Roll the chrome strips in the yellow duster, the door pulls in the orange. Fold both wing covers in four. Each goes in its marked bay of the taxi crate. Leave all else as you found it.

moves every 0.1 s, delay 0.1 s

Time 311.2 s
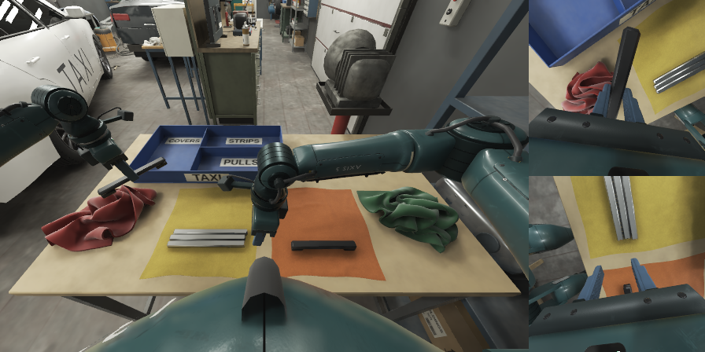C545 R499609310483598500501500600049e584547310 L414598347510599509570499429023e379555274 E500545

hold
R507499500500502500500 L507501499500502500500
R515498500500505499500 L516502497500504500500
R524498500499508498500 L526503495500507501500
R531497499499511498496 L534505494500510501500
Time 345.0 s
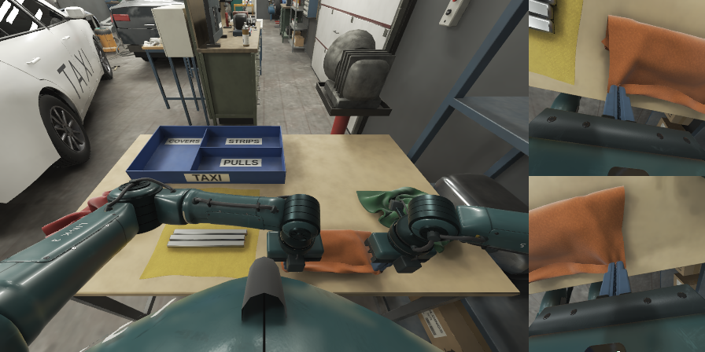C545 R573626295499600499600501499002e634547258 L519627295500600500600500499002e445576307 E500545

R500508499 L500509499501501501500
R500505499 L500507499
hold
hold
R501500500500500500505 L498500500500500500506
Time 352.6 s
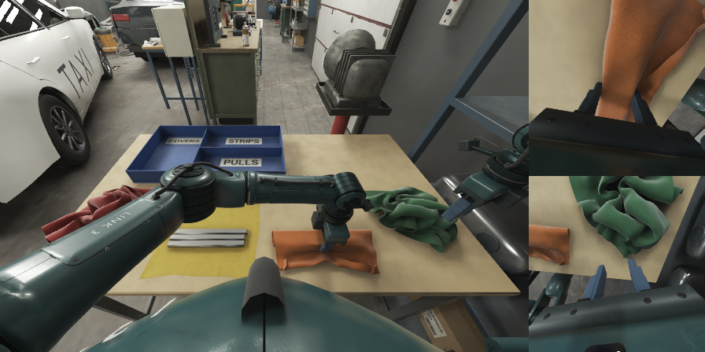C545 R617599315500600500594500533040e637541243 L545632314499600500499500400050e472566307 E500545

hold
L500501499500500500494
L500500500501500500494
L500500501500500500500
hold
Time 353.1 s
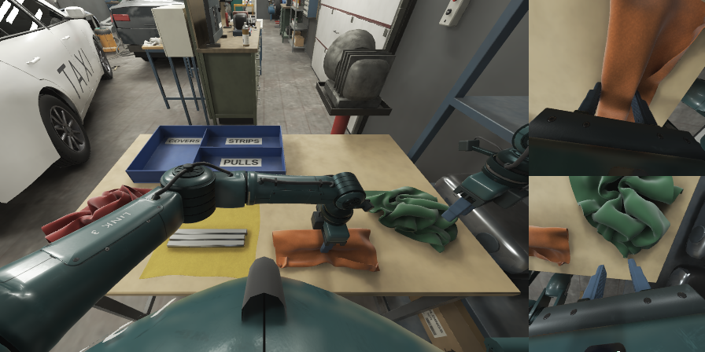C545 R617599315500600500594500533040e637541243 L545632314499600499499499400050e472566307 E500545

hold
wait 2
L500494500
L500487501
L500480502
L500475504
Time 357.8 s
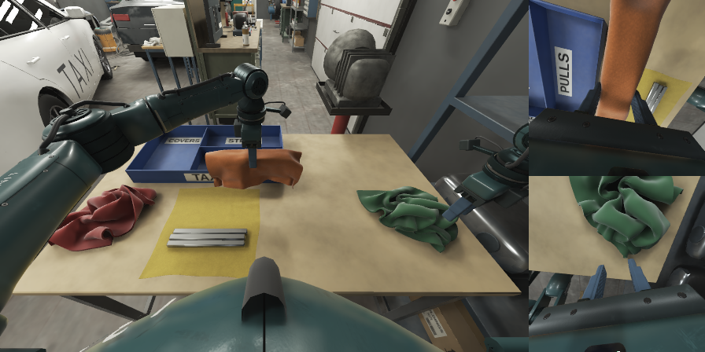C545 R617599315500600500594500533040e637541242 L495595362499600500499500400050e436545315 E500545

L488499507
L493499504
hold
hold
hold
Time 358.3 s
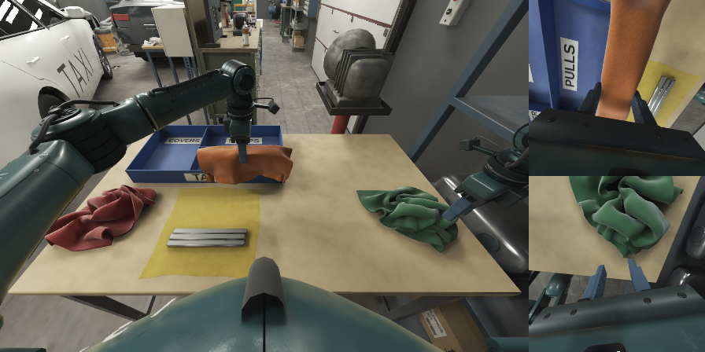C545 R617599315500600500594500533040e637541242 L490594364499600500499500400050e435545315 E500545

hold
B501500500
B503500500
B505500500
B506500499
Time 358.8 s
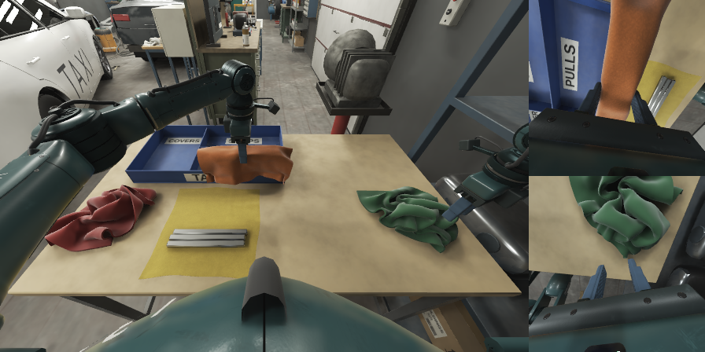C545 R617599315500600500594500533040e637541243 L490594364499600500499500400050e435545315 E500545

B507500499
B508500499
B510500500
L500500500 B510500499
B510500499
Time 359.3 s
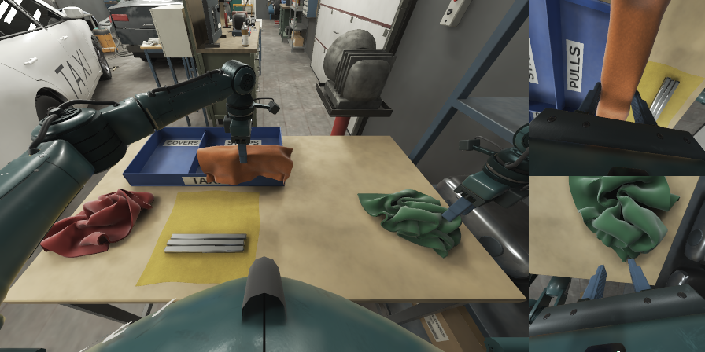C545 R617599315500600500594500533040e637541243 L490594364499600500499500400050e435545315 E500545

B510500499
B510500500
B509500500
B508500499
B507500499
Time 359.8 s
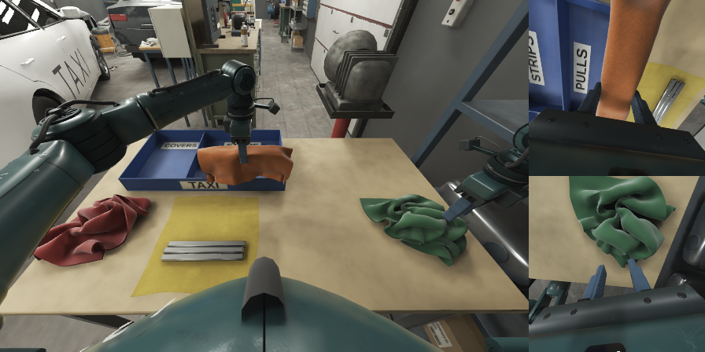C545 R617599315500600500594500533040e637541242 L490594364499600500499500400050e435545314 E500545

B506500499
B504500500
hold
hold
hold
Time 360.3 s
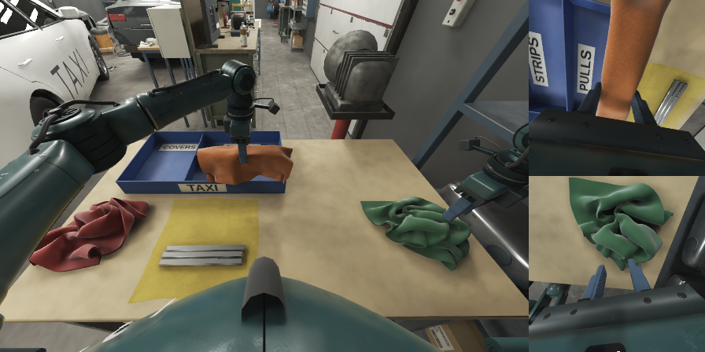C545 R617599315500600500594500533040e637541242 L490594364499600500499500400050e435545314 E500545

hold
hold
L500500501
L497499505501500500500
L494499510502500500500
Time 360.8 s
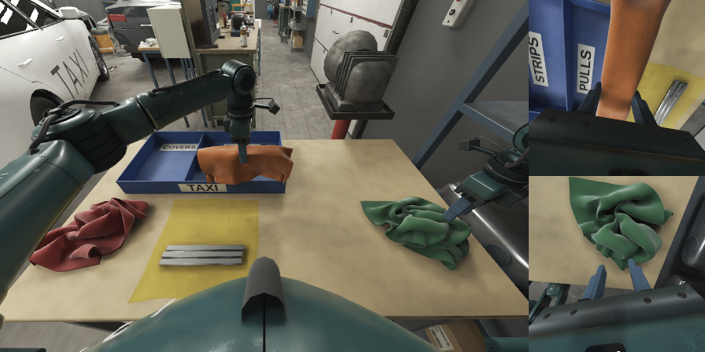C545 R617599315500600500594500533040e637541242 L490594365499600500499500400050e435545315 E500545

L490500517504500500500
L488500522506500500500
L487500523506500500500
L487500524506500499500
L488501524506500499500
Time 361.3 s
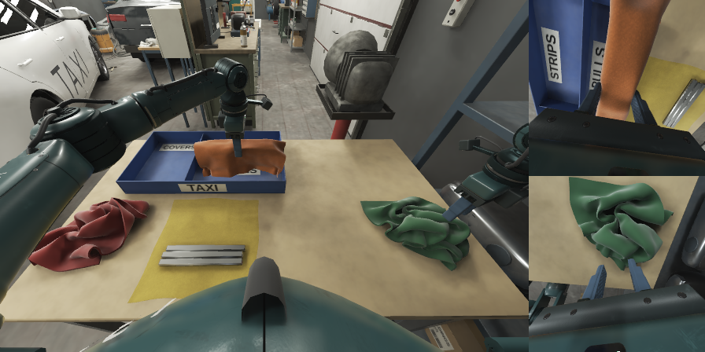C545 R617599315500600500594500533040e637541242 L485595375500600509498509400050e435544315 E500545

L488502524506499500500
L490504524507499500500
L491507524506500500500
L494511523506500500500
L498513522506500500500
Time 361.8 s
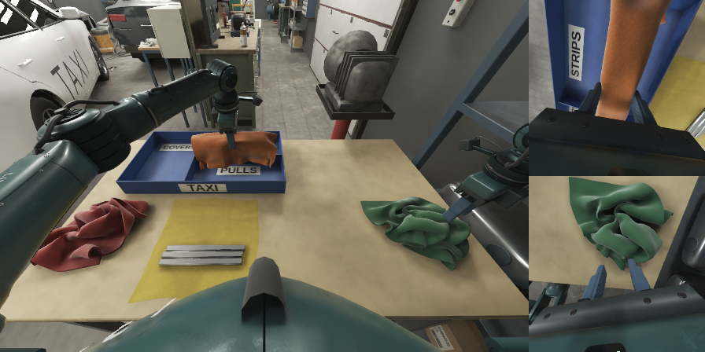C545 R617599315500600500594500533040e637541242 L480597387500598518499518402050e437545315 E500545

L499512517505500501500
L500509512503500500500
L500504506502500500500
hold
hold
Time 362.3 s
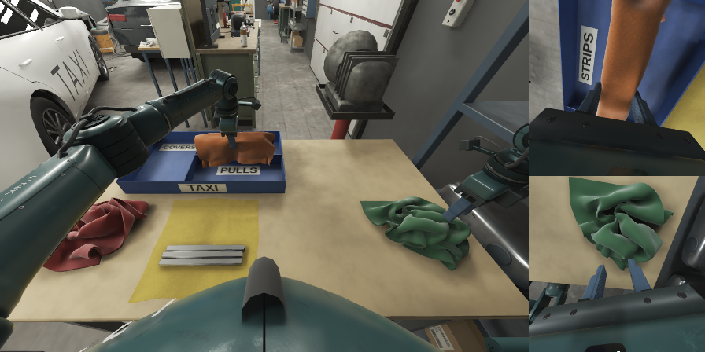C545 R617599315500600500594500533040e637541242 L479602395500597525499525403050e443548315 E500545

hold
hold
hold
hold
hold
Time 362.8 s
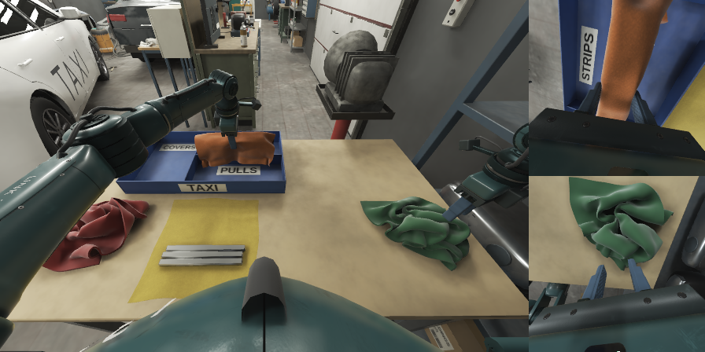C545 R617599315500600500594500533040e637541242 L479602395500597526499526403050e442548315 E500545

hold
hold
hold
L500500500
hold
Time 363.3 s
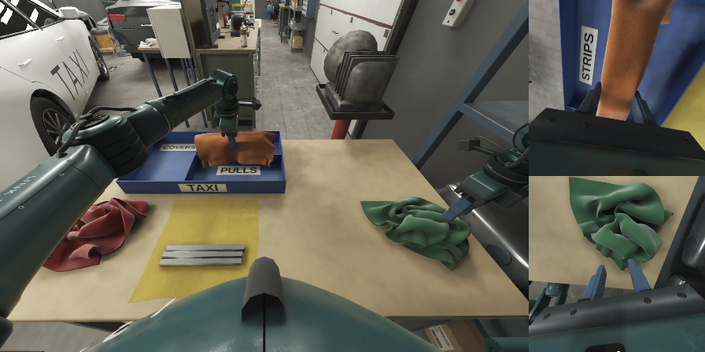C545 R617599315500600500594500533040e637541242 L479602395500597526499526403050e442547315 E500545

hold
L500501500
L500503500
L500507500499500500500
L500509500
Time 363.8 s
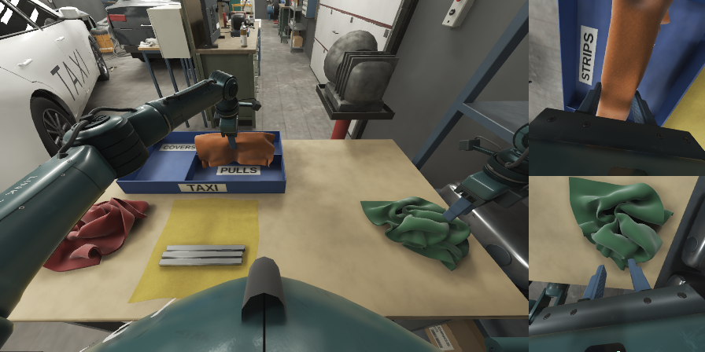C545 R617599315500600500594500533040e637541242 L479603395500597526499526403050e443548315 E500545

L501511500499500500500
L501512499499500500500
L500513498499500500500
L499513497498500500500
L500512494498500500500
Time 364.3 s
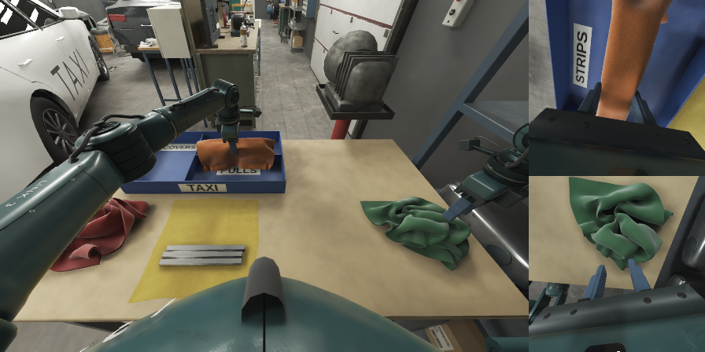C545 R617599315500600500594500533040e637541242 L479610395500597523499523403050e445551315 E500545

L501511492497500500500
L499509490497500500500
L500507489497500500500
L500507488497500500500e490501499
L500508488496500500500
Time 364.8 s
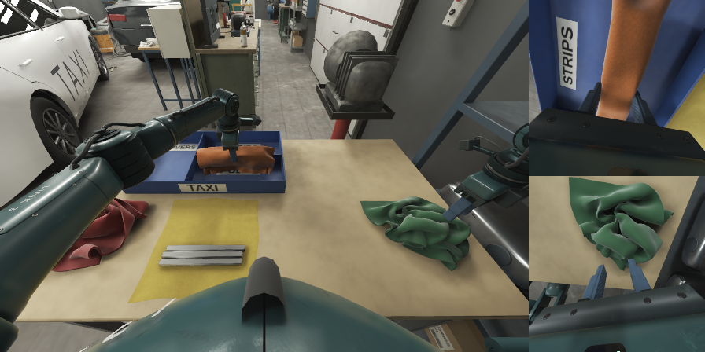C545 R617599315500600500594500533040e637541242 L479615390500598518499518402050e442554314 E500545

L500507489497500500500
L501508489497500500500
L500508489497500500500
L500509489496500500500
L500509490496500500500
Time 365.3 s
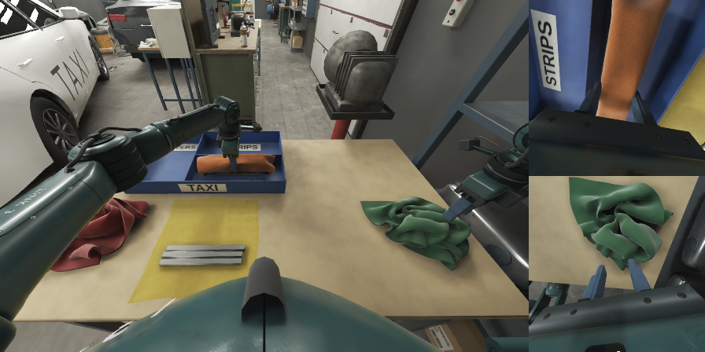C545 R617599315500600500594500533040e637541242 L479619384500599513499513401050e439556314 E500545

L500510490497500500500
L500510491497500500500
L500510491497500500500
L500509493497500500500
L500509494497500500500
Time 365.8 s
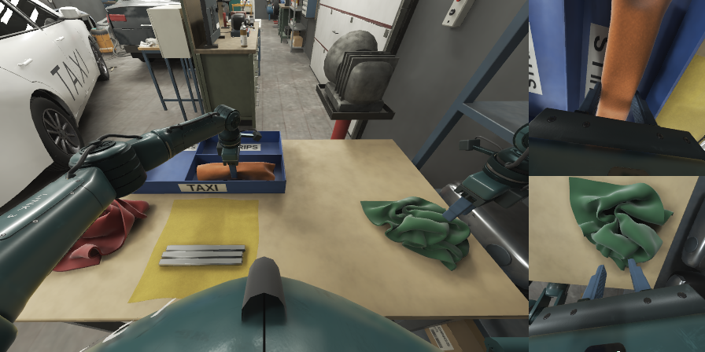C545 R617599315500600500594500533040e637541242 L479624379500600507499507400050e438559313 E500545

L500507495
L500505497499500500500
L500502499
hold
hold
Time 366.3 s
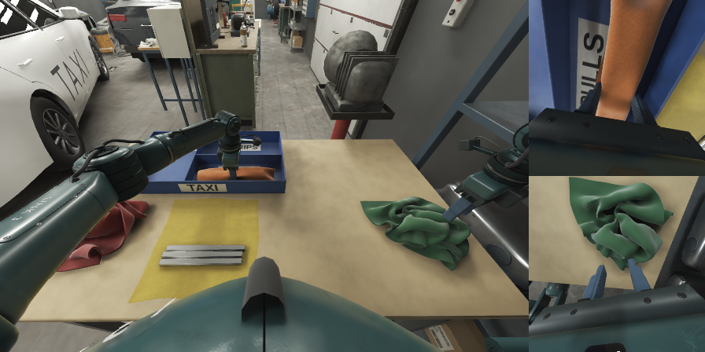C545 R617599315500600500594500533040e637541242 L479628377500600504499504400050e439560313 E500545

hold
L500500500
L500501499
L500502499
L500502500
L500502500
L500502499
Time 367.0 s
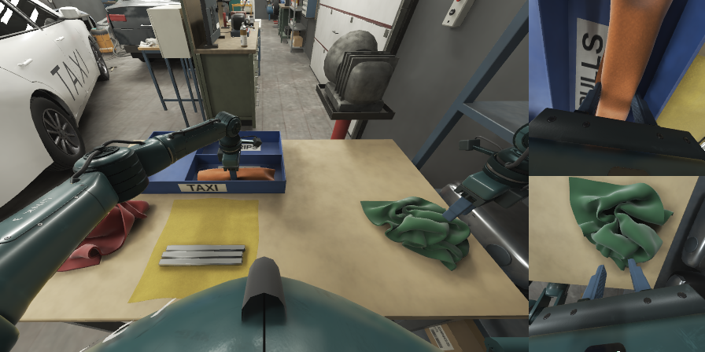C545 R617599315500600500594500533040e637541242 L479629377500600504499504400050e439561313 E500545

L500502499
L500502499
L500502500
L500502500
L500502499
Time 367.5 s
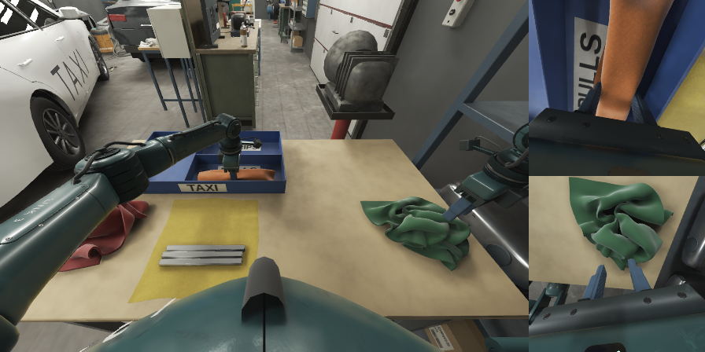C545 R617599315500600500594500533040e637541242 L479630376500600504499504400050e439561312 E500545

L500502499
L500502500
L500502500
L500500500
hold
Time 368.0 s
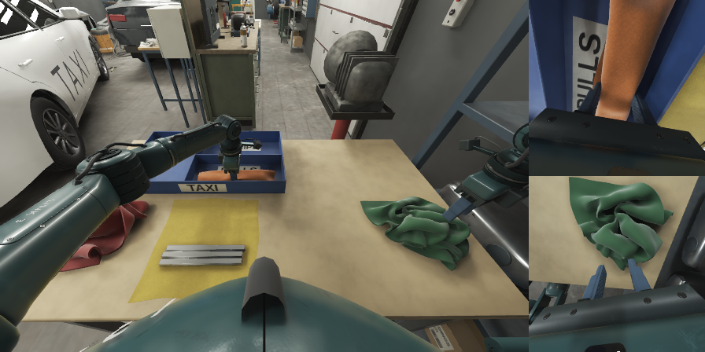C545 R617599315500600500594500533040e637541242 L479631376500600504499504400050e439562312 E500545

hold
hold
hold
hold
L500500500500500500512
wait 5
L500493500
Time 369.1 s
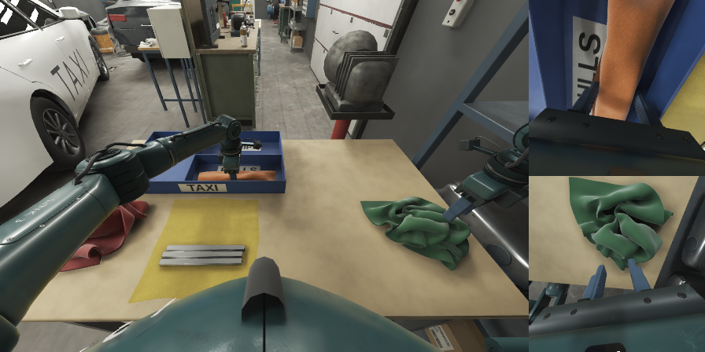C545 R617599315500600500594500533040e637541242 L479631376500600504499504400062e439562312 E500545

L500485500
L499476500
L499471499
L498468498
L496469496500500500495
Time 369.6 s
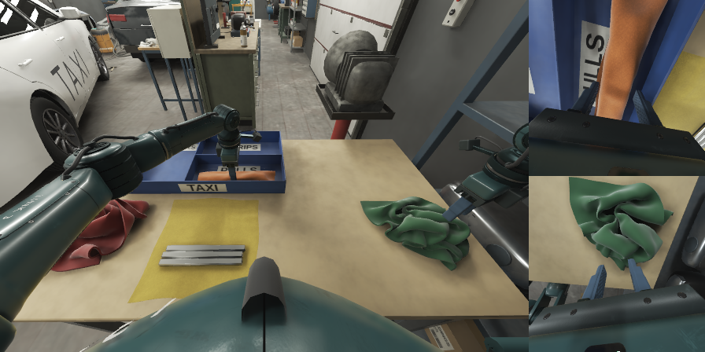C545 R617599315500600500594500533040e637541242 L479622376500600504499504400062e436558313 E500545

L492470493
L488473489499500500495
L485476486
L484479485e473489493
L486484487
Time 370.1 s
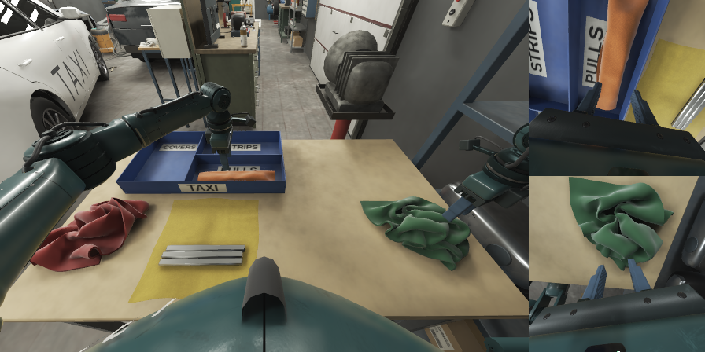C545 R617599315500600500594500533040e637541242 L474606371500600504499504400052e426552312 E500545

L490488490500500500500
L495494495
L498498499500500500497
hold
hold
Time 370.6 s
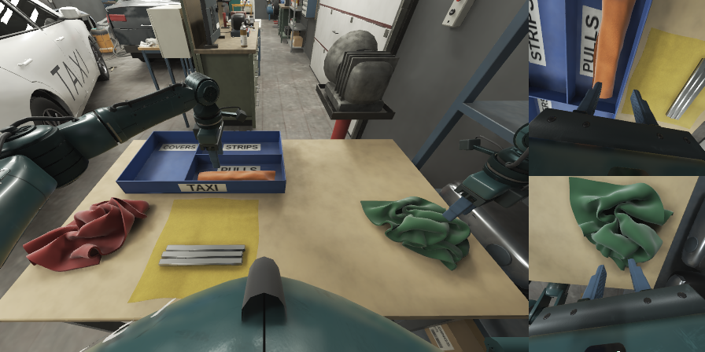C545 R617598315500600500594500533040e637541242 L469601367500600504499504400049e418549310 E500545

hold
hold
B499502500
B497507500
B493515500
B489522500
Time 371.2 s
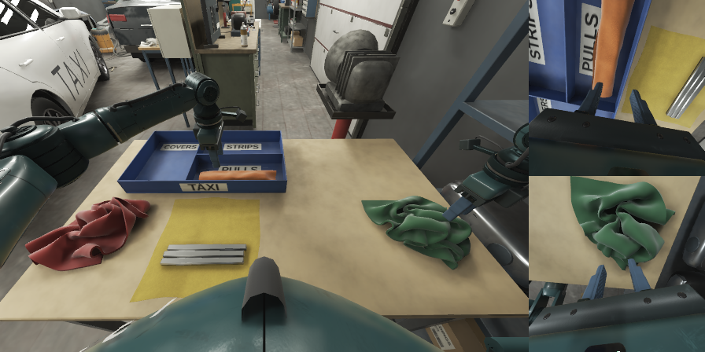C545 R617599315500600500594500533040e638541243 L469601367500600504499504400049e419549310 E500545

B486528500
B485531500
B484533500
B485532500
B486528500
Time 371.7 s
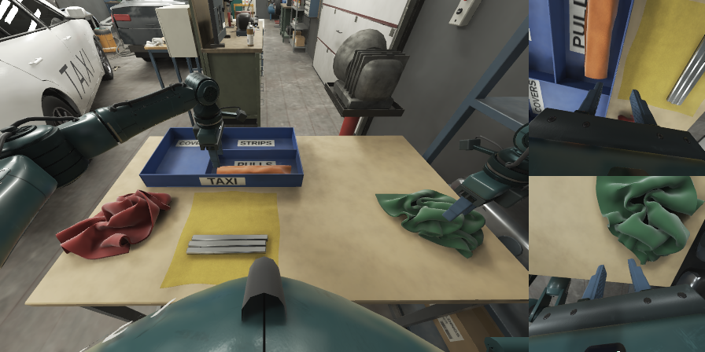C545 R617598315500600500594500533040e638541243 L469601367500600504499504400049e419549310 E500545

B489523500
B492516500
L501500500 B496509500
hold
hold
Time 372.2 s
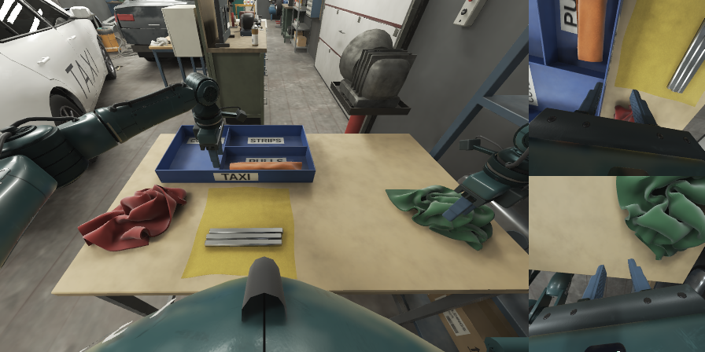C545 R617598315500600500594500533040e638541243 L469601367500600504499504400049e419549310 E500545

hold
hold
hold
R494501499500501500500 L499501496500498500500
R487501498500502500500 L499501491500495500500
R478501497500502500500 L497502486500491500500
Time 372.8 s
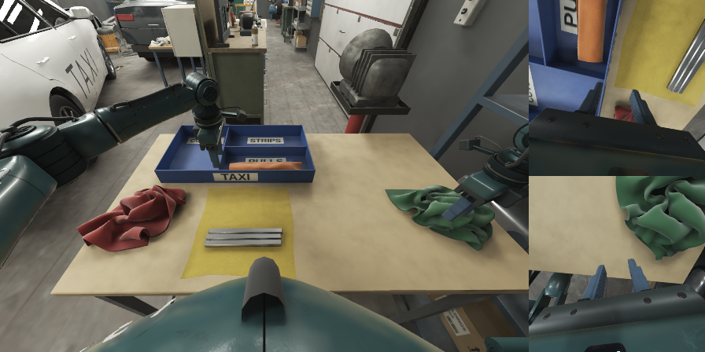C545 R616599315500600500595500532040e637541243 L469601367500600504500504400049e418549310 E500545

R471502496500503500497 L496502482500488500496
R465503495500504500497 L495504478499485499500
R462504494500505500500 L495504475499484499495
R459504494500505500500 L495504473499483500500
R458504494500505501500 L495504473500482500500
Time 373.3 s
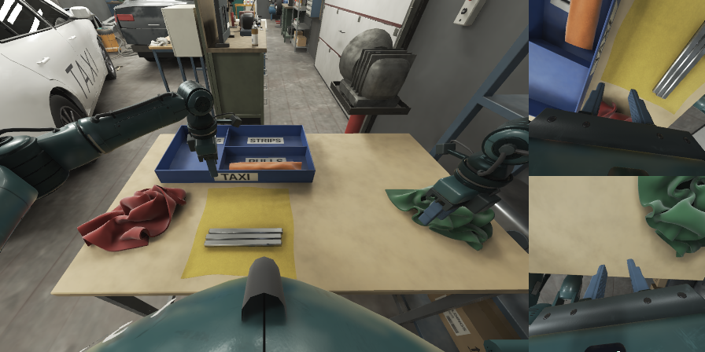C545 R600600313501600500596500526037e637541247 L467602356500600503523503403043e410552306 E500545

R459503494500505501500 L495504473499482499500
R459503494500505500500 L495504474499483499496
R459504494500505500497e492499529 L495504474499483500500
R459504494500505500500e490498531 L495504473499483500500
R460503495500505501500e487499532 L495504473499483499500
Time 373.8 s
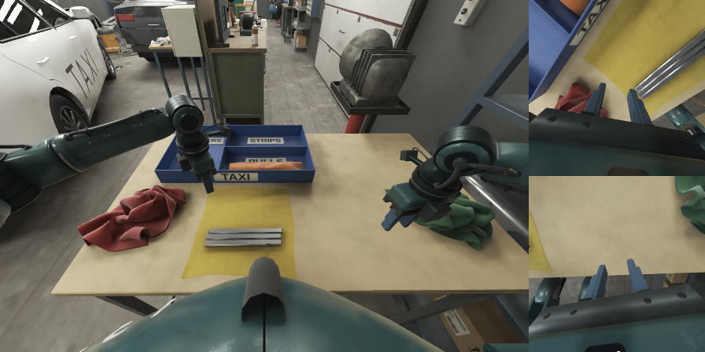C545 R578602310501600500599500517034e634541260 L464604342499600502553502415039e401555300 E500545

R459504494500505501500 L495505473499483499496e487501489
R459504494500505500500 L495504475500483500500
R459504494500505500500 L495504475500483500500
R460505494500505500497 L495505475499483499500
R460506493500505501496 L496506476499483499496
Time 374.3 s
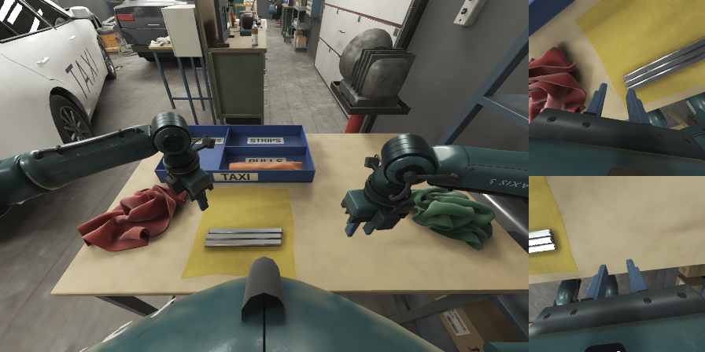C545 R553604306501600500600499507032e622542283 L461606326500600502579501439035e393556293 E500545

R460509492500506501500 L497506477499483500500
R462512491500505500500e469506531 L497508477499483500500
R464516490500503500500 L496511473499483500500
R466520488 L495516468500483500496
R469524486500500501497 L496521465500483500500
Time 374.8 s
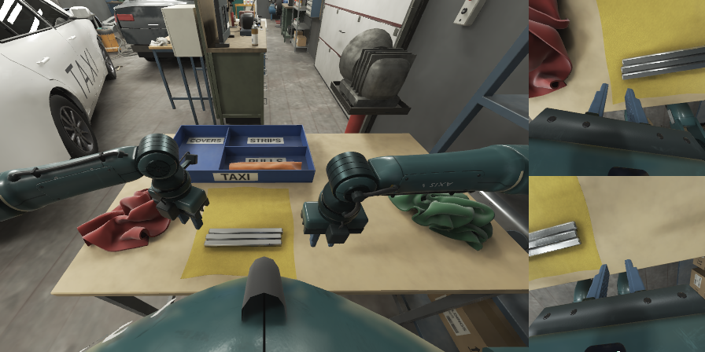C545 R533611302500600500600500499030e606548299 L459611312500600500594500467027e388559286 E500545

R472526486 L497525466500483499500
R476525488 L498526470500485500500
R480522489500500500500 L499524474500487500500
R485517492 L500518481500490500500
R490512494 L499512487500493500500
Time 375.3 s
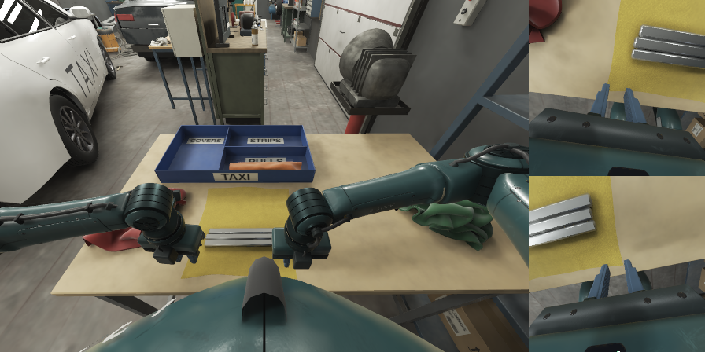C545 R520623296500600500600500499027e594556304 L457622297500600500600500492027e384564279 E500545

R495506497 L499506493500496500500
L500502497
hold
hold
R500506499 L500507499
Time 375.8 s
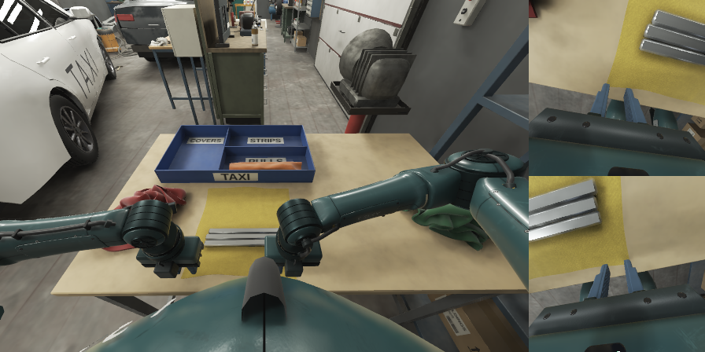C545 R517626294500600500600500499027e591559305 L457626293500600500600500499027e384566278 E500545

R501512498 L501513498
R501514497e498505499 L501516498e502503500
R501513498 L501514498
R500508499 L501509499
R500503499
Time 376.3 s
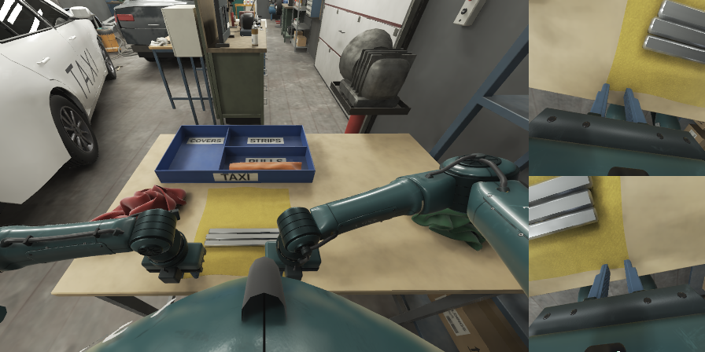C545 R518632293500600500600500499027e591561305 L457632292500600500600500499027e385568277 E500545

L500500500
hold
hold
R500501500 L500501500
R500502500 L500502500
R500503500 L500503500499501500500
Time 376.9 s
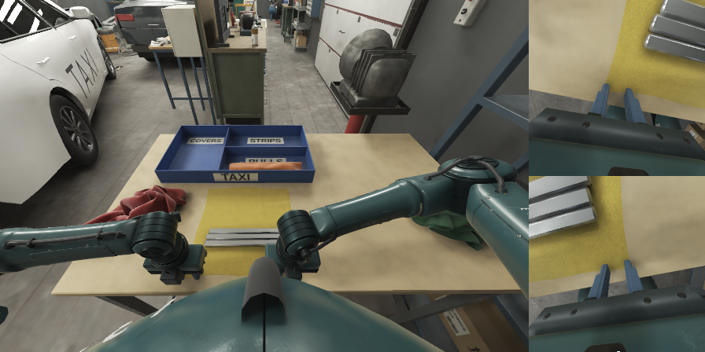C545 R518633293500600500600500499027e591562304 L457633292500600500600500499027e385569277 E500545

R500503500 L500503500
R500503500 L500503500500500500497
hold
hold
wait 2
R500503500500500500496 L499503500500500500497
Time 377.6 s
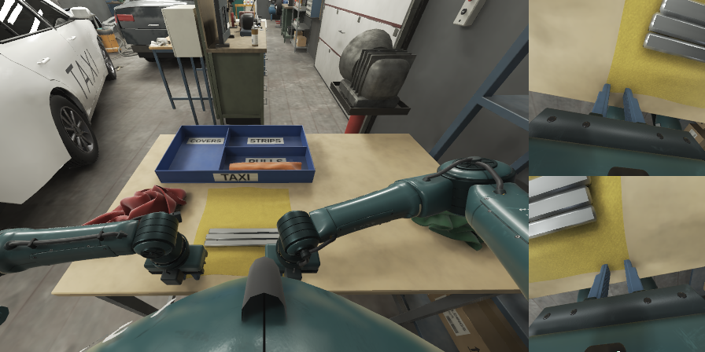C545 R518633293500600500600500499027e590562305 L458633292501600500600499499024e385569277 E500545

R499502500 L500502500500500500496
R499502500500500500493 L500502500499500501497
R499502500 L501503500
R499503500500500500496 L501503500500500501495
R498503500 L501502500
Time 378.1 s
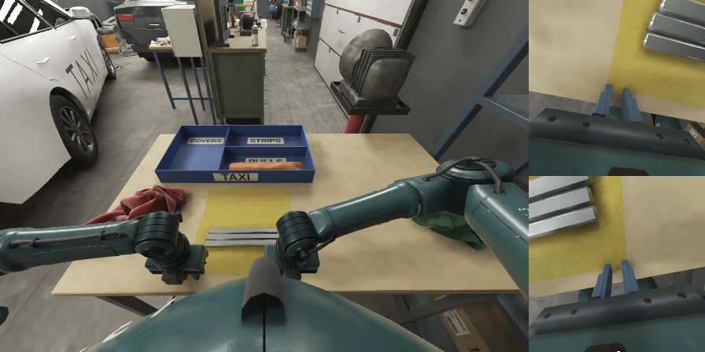C545 R517633293500600500600500499016e590562305 L458633292500600500600500498016e385569278 E500545

R498502500500500500496 L500502500500500500496
R498502500 L501503500
R498503500500500500497 L501503500499499501497
R498503500 L501503500
R498503500499500500497 L501502500500500500497
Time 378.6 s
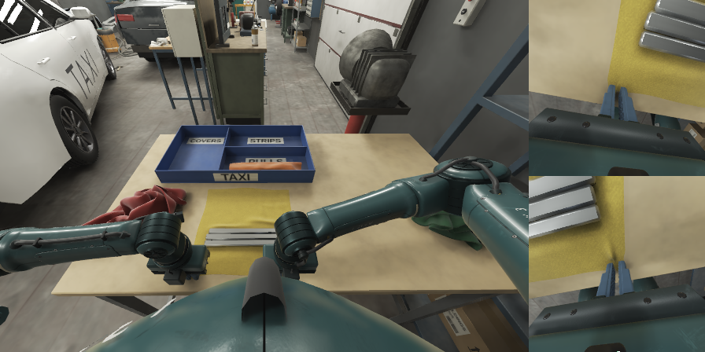C545 R516633293500600501600500499008e589562305 L459633292500600500600500499008e386570278 E500545

R497502500 L501503500
L501503500500500500497
R498503500 L502503500
R498503500 L502503500
hold
